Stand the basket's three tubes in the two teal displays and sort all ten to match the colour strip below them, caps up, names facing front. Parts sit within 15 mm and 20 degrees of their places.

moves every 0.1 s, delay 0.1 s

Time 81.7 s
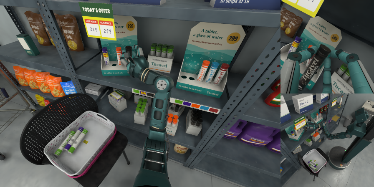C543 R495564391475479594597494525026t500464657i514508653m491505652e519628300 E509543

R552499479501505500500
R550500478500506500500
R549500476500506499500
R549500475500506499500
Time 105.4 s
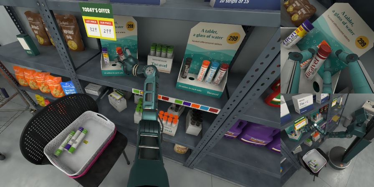C543 R476579420461483591588464531025t500465657i513508652m489506653e508612314 E509543

hold
R502497501499500502500
R503494502497500504500
R506495504495500506500
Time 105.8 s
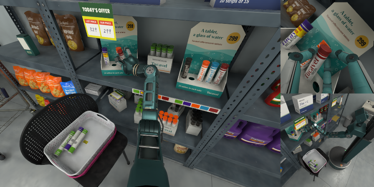C543 R477578420462484591589467531024t500465657i513507652m489506653e509611315 E509543

R509498506492500509500
R510500507491500511500
R510499507491499512500
R510499505494499511500
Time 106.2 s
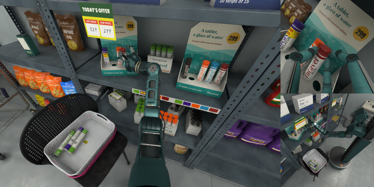C543 R481578423463490592592485535024t500465657i512507652m490506653e511608316 E509543

R509497502497500509500
R505493496502500506500
R502486490507500502500
R500477489507500500500
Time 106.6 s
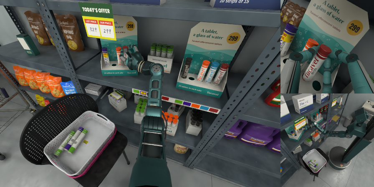C543 R483575422464486592593494536024t500465657i512507651m490506653e512609316 E509543

R503471490505501500500
R516476493503502501500
R529488497501503501500
R526501501
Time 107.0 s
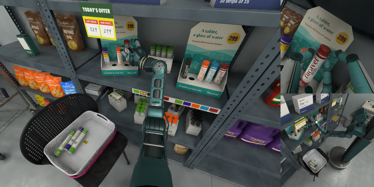C543 R490565419467480592594492532024t500465657i512507651m490506652e515609315 E509543

R514508502501501500500
R504508502
hold
hold
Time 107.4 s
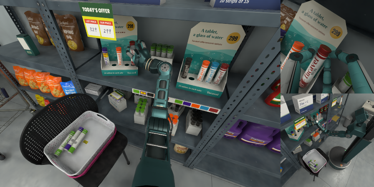C543 R493568420467479592595492532024t500465657i512507651m490506652e517609315 E509543

hold
hold
R499499500501499501500
R499499500503498501500
R499501501
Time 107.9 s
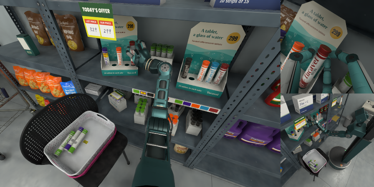C543 R493567420466477591594492533024t500465657i512507651m490506652e517609315 E509543

R500502501
R499503500
R500504500
R500503500
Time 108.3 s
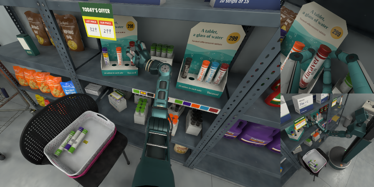C543 R493569420466477591594492533024t500465657i512507651m490506652e517609315 E509543

R500502500
R500502499
R500502498
R500504499
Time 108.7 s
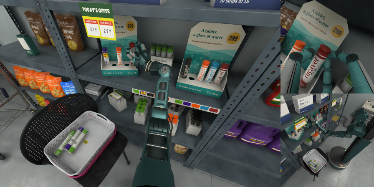C543 R493570420466477591594492533024t500465657i512507651m490506652e517610314 E509543

R500506501
hold
hold
R500500500
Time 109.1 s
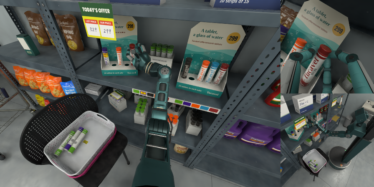C543 R493572420466477591594492533024t500465657i512507651m490506652e517611314 E509543

hold
R500501501
R500505504497500500500
R500509507494500500500
R500511509492500500500
